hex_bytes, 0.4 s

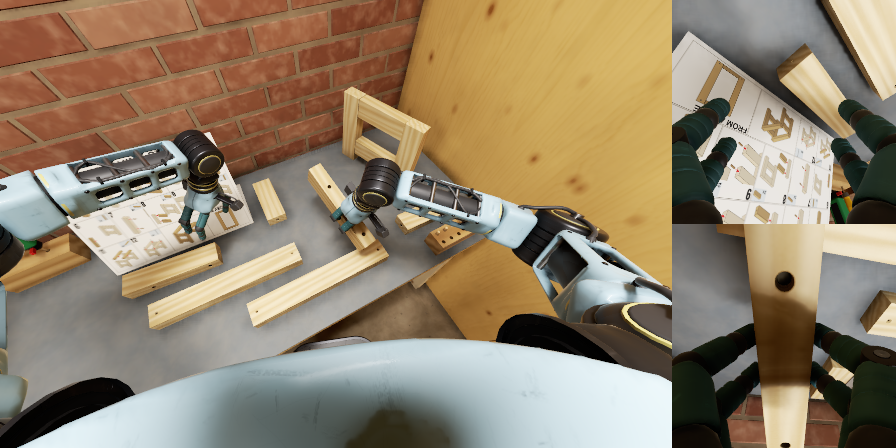R 38 534 338, -19 95 26, -79 1 -61, 31, tips 19 -23 130, 19 24 131, -19 24 130, -19 -23 130. L -338 524 328, -34 94 -8, -27 -18 -94, 84, tips 18 50 131, 19 -50 131, -19 -50 131, -19 50 131. Base. Camera 1448, 0 86 51, 100 0 0

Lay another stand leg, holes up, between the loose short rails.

6E989F8D684F9A2B43DC48008008008008008008008008008008008007FC7FF8048008008003FB800800800800800800800800800800800800800800800
